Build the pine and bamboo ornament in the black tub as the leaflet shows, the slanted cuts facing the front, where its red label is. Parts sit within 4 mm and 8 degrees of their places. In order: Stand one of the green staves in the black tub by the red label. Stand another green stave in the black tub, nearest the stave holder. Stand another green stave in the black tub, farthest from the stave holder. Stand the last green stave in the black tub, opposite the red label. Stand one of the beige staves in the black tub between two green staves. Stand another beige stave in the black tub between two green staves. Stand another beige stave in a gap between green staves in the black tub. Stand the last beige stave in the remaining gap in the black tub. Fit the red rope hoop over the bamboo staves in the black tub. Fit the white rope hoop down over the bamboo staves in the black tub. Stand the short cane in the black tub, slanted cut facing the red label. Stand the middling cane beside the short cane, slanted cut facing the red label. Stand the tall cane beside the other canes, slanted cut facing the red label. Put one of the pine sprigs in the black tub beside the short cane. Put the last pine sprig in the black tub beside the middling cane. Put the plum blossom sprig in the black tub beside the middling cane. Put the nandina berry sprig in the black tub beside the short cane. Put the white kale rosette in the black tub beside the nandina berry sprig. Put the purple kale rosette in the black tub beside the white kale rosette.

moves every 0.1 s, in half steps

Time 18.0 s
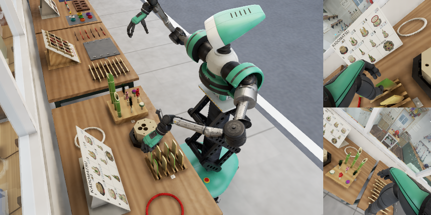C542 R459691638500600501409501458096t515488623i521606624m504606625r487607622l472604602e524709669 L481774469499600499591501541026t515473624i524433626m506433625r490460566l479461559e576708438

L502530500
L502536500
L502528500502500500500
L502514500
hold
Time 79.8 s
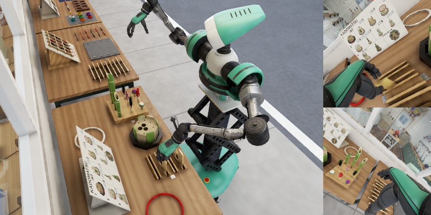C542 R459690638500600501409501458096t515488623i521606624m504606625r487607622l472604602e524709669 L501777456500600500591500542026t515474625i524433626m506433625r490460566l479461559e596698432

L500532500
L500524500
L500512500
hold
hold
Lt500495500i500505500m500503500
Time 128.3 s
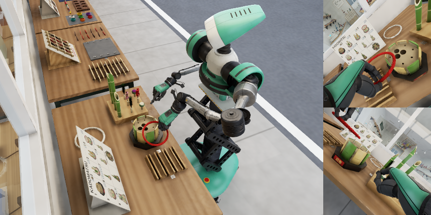C542 R490787579465589473429455445000t533578595i528606624m506540564r490537559l478538554e596740643 L501762499505600501593495536007t515465623i523443626m506442625r490457556l478458551e571691438

R551512401491494509500e516500484 L474482568502516498500
R553512401491494509500 L474480568502514500500
R553512403491494509500 L476480568500514500500
R553512403491494507500 L476484566500516500500e450490537
R553512401491492507500 L477488564502514500500e454490537
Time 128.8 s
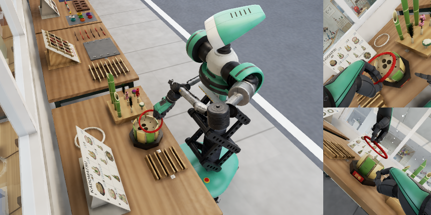C542 R502789556460584465435447446000t533578595i528606624m506540564r490537559l478538554e602741633 L495758515506600501597494524007t515465623i523443626m506442625r490457556l478458551e557690447

R543514408493494507500 L480500550502510500500
R525514420493494507500 L489516529500506500500
R505512440495496506500 L495524511500504500500
R488510466 L500522502
R481506488 L500512500t501493498
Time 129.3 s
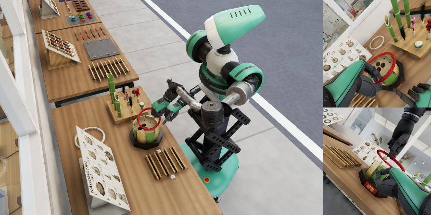C542 R506792537456581460440441446000t533578595i528606624m506540564r490537559l478538554e602746624 L493762522506600501598494518007t515465623i523443626m506442625r490457556l478458551e551691451

R488502499 L500506500
R496500502
hold
hold
hold
hold
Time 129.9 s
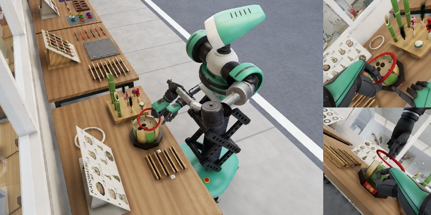C542 R505792537457581460440441446000t533578595i528606624m506540564r490537559l478538554e601747623 L493762522506600501598494518007t515465623i523443626m506442625r490457556l478458551e551692451

hold
R496500500 L502512500499500506500
R492498497 L504524500496498514500
R490498497 L506532501496498514500
R492498497 L504532502499500510500
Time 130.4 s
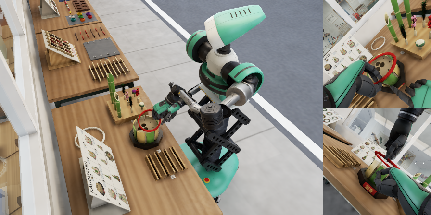C542 R504792537457581460440441446000t533578595i528606624m506540564r490537559l478538554e600747623 L493767522499600500598501519007t515464623i523443626m506442625r490457556l478458551e551695452

R492500497 L502530502499500506500
R492498497 L500526500e495510506
R492498497502500500500 L500522500
R492498497 L500518498
L500512500
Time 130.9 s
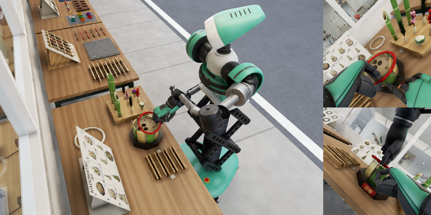C542 R502792536457581461440441445000t533578595i528606624m506540564r490537559l478538554e599749621 L493773522497600499598503519007t515465623i523444625m506443625r490457556l478458551e551698452

hold
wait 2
Lt500496499i500503499m500502499
Lt500501500i500501500m500500501
Li500499500m500499500
Lt500501500i500498500m500498500
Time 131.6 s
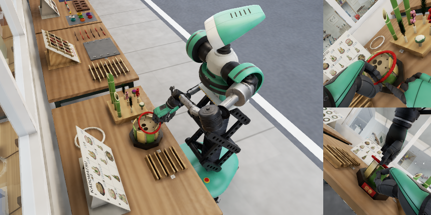C542 R502792536457581461440441445000t533578595i528606624m506540564r490537559l478538554e599749620 L493774522497600499598503519009t515467624i523443626m506442625r490457556l478458551e551698452

Lt500502500i500497500m500497500
Lt500503500i500497500m500497500
Lt500506500i500493500m500494500r500502504l500501503
hold
Ri500504497 Lt501502501i500495500r500502507l501502506
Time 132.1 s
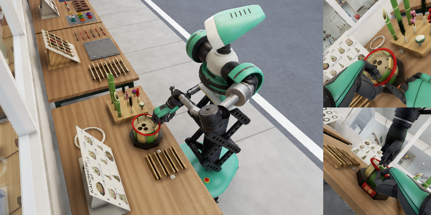C542 R502792536457581461440441445000t533578595i528606624m506540564r490537559l478538554e599749621 L493774522497600499598503519022t514472624i523436626m506435625r490459559l478459553e551698452

Ri500504497 Ll500501503
Ri500504497 Lr500500504l500500503
Ri501504497 Lm500499500r500500502l500500502
Ri501504497 Lr500500502
Ri501504497 Lt500501500
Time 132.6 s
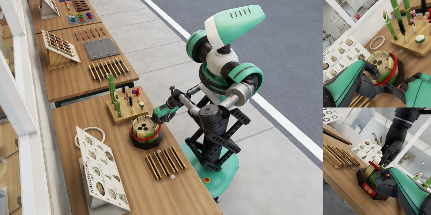C542 R502792536457581461440441445000t533578595i528606624m506540564r490537559l478538554e599749621 L493774522497600499598503519024t515472625i523434626m506434625r490459565l478460558e551698452

Ri500504497 Ll501500501
Ri500504497
Ri500504497
Ri501504497 Ll500501501
Ri501504497
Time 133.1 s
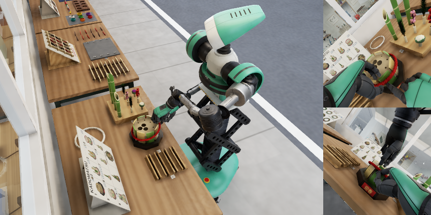C542 R502792536457581461440441445000t533578595i528606624m506540564r490537559l478538554e599749620 L493774522497600499598503519025t515473625i523434626m506434625r490459566l479461559e551698452

Ri501504497
Ri500504497
Ri500504497
Ri500504497
R500508500i501504497 L500496500
R500520500i501504497 L500492500
R500530500i501504497 L500488500
R500534502i500504497 L500484500
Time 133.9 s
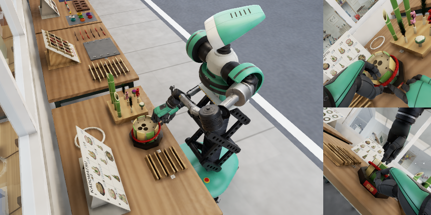C542 R502796536457581461440441445000t533578595i529606624m506540564r490537559l478538554e598750622 L493772522497600499598503519025t515473625i523434626m506434625r490459566l479461560e551698452

R500534502i500504497 L500480500
R500532500i500504497 L500476500
R500528500i501504497 L500476500
R502524500i501504497 L500476500
R506518503i501504497 L500476500
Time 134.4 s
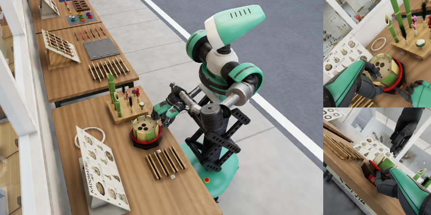C542 R502804536457581460440441445000t533578595i528606624m506540564r490537559l478538554e594752624 L493767522497600499598503519025t515473625i523434626m506434625r490459566l479461560e551695451

R510512503i500504497 L500480500e500484500
R514506504i500504497 L500484500
R516504504i500503497 L502490500
R518502504i501503497 L500492500
R518500504i501502497 L500492500
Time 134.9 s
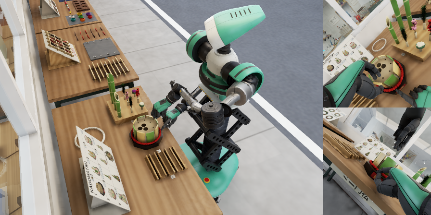C542 R505805537457581460440441445000t533578595i528609622m506540564r490537559l478538554e594751626 L493763522497600499598503519025t515473625i523434626m506434625r490459566l479461560e552693451

R514500504i501501499
L500496500
Ri500499501
hold
hold
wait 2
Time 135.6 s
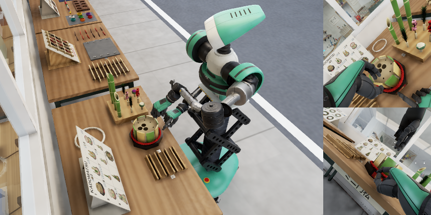C542 R507806538457581460440441445000t533578595i529610621m506540564r490537559l478538554e595750626 L493762522497600499598503519025t515473625i523434626m506434625r490459566l479461560e552692451

hold
hold
hold
R500498500
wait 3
Re491502511
Re488502515
Re484504518
R500498498e477504526
R500498498498498502500e463508540
R500502500500500500500e443510556
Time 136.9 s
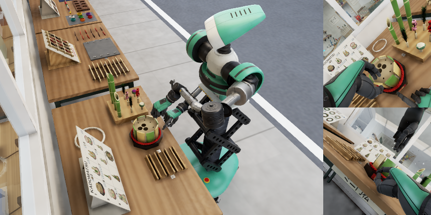C542 R507805537456580459441440446000t533578595i529610621m506540564r490537559l478538554e594750628 L493762522497600499598503519025t515473625i523434626m506434625r490459566l479461560e552692451

R500506504e426512566 Lt500501500i500499500m500498500
R502494504e446502554 L494498485500498500500t500502500i500498500
R507480505 L484498466500496498500
R514456502 L475494437500492498500
R516444504 L467492416500490500500
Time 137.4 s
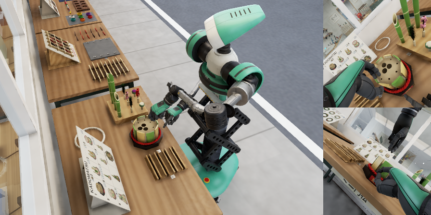C542 R508801538457581460440441446000t533578595i529610621m506540564r490537559l478538554e585750639 L490762516498600499598502522028t515475625i523432626m506432625r490459566l479461560e555692448

R516442504 L464490409500488500500e537490472
R514448504 L465492418500488500500e533488476
R510460503 L473494439500492500500e524490483
R508474503 L482496460500496500500
R504486502 L490496479500498500500
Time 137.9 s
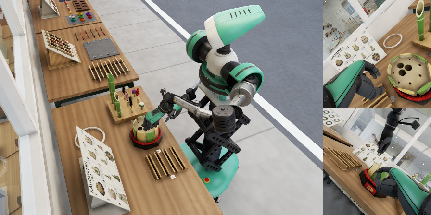C542 R511789539457581460440442445000t533578595i529610621m506540564r490537559l478538554e582746646 L482760497498600499595502530028t515475625i523432626m506432625r490459566l479461560e562690443

hold
R500498500
hold
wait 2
B501499497
B503496487
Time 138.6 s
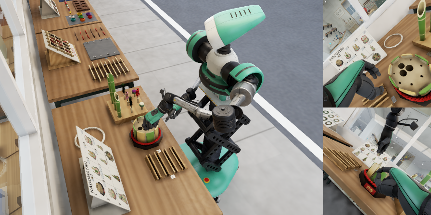C542 R511788540456581461440441446000t533578595i529610621m506540564r490537559l478538554e582746647 L482760497498600499596502530028t515475625i523432626m506432625r490459566l479461560e562690443

B506492471
B509488454
B512484440
B513481432
B514481429
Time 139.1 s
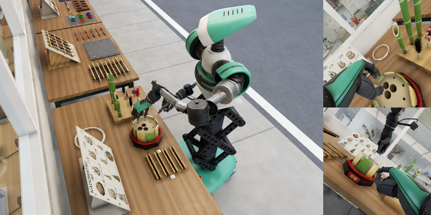C542 R501789559450581470430442458000t533578595i529610621m506540564r490537559l478538554e590746650 L464760523498600500599502511028t515475625i523432626m506432625r490459566l479461560e536690453

B513482432
B512484440
B509487453
B507492469
B503496486
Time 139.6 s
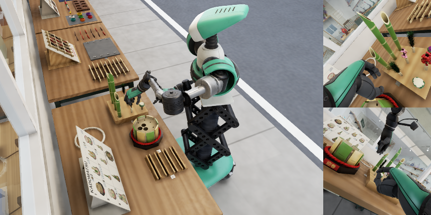C542 R495789578446581478424441471000t533578595i529610621m506540564r490537559l478538554e600746653 L453760549498600500600502494028t515475625i523432626m506432625r490459566l479461560e509690469

hold
hold
hold
hold
L496502500
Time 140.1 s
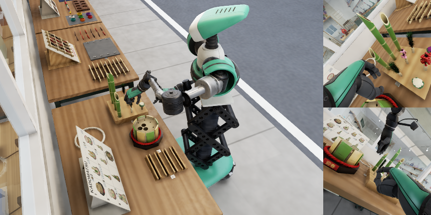C542 R495789578445581479424441471000t533578595i529610621m506540564r490537559l478538554e600746653 L453760548498600500600502494028t515475625i523432626m506432625r490459566l479461560e508690469

L485508490500498500500
L468516478500496500500
L448530466500492500500
L430540458500490500500
L419546451500490500500e493518511
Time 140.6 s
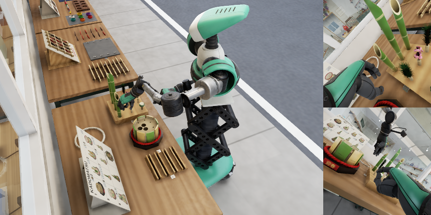C542 R496789578445581479424441471000t533578595i529610621m506540564r490537559l478538554e600746653 L443766542498600500600502499029t515475625i523432626m506432625r490459566l479461560e508693470

L415546448500490500500e490516515
L416546446500488500500e485520522
L416548446500488500500e483526528
L414546446500488500500
L415548448500488500500
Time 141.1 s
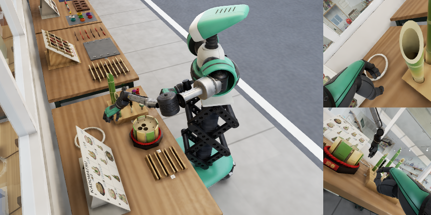C542 R495788578445581479424441471000t533578595i529610621m506540564r490537559l478538554e600746653 L419779527500600499600500509029t515475625i523432626m506432625r490459566l479461560e504699476

L419548451500488502500
L427550455500490502500
L447554468500494502500
L472556483500496502500
L489546493
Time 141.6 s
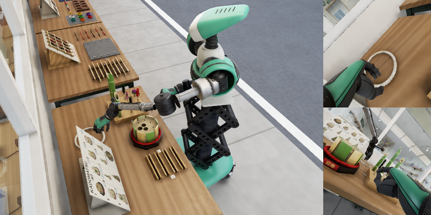C542 R495789578446581479424441471000t533578595i529610621m506540564r490537559l478538554e600746653 L406793518501600500599499516029t515475625i523432626m506432625r490459566l479461560e500709488

L496532498
L500516500
L500506502
hold
hold
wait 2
